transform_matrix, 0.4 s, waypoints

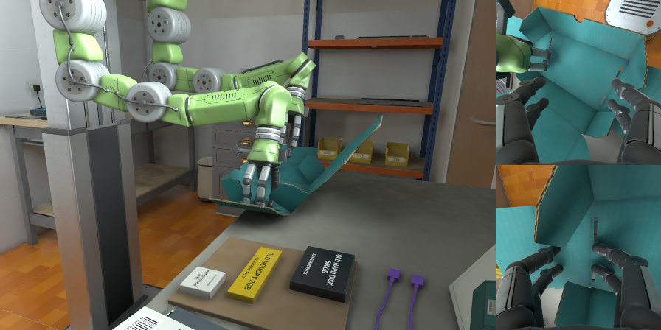R 538 -139 874, 1 -33 -94, 1 94 -33, 45, tips 19 -33 146, 18 28 145, -18 28 145, -18 -33 146. L 537 69 965, -1 -48 -88, -34 83 -45, 97, tips 18 57 146, 18 -57 147, -18 -56 147, -18 56 146. Base. Camera 806 -889 1189, -36 89 -27, 93 37 1
right matrix: -1.000 0.010 0.007 0.538 0.007 0.943 -0.332 -0.139 -0.010 -0.332 -0.943 0.874; gripper: 0.045; thumb: 0.019 -0.033 0.146; index: 0.018 0.028 0.145; middle: -0.018 0.028 0.145; ring: -0.018 -0.033 0.146
left matrix: -0.940 -0.340 -0.015 0.537 -0.291 0.828 -0.480 0.069 0.175 -0.447 -0.877 0.965; gripper: 0.097; thumb: 0.018 0.057 0.146; index: 0.018 -0.057 0.147; middle: -0.018 -0.056 0.147; ring: -0.018 0.056 0.146
base: 0.000 0.000 0.000

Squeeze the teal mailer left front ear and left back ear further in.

right matrix: -1.000 0.008 -0.003 0.535 0.009 0.940 -0.341 -0.143 0.000 -0.341 -0.940 0.865; gripper: 0.058; index: 0.018 0.041 0.148; middle: -0.018 0.041 0.148
left matrix: -0.796 -0.605 -0.036 0.535 -0.484 0.671 -0.563 0.090 0.364 -0.430 -0.826 0.981; gripper: 0.105; thumb: 0.018 0.061 0.147; index: 0.018 -0.060 0.147; middle: -0.018 -0.061 0.147; ring: -0.018 0.061 0.146
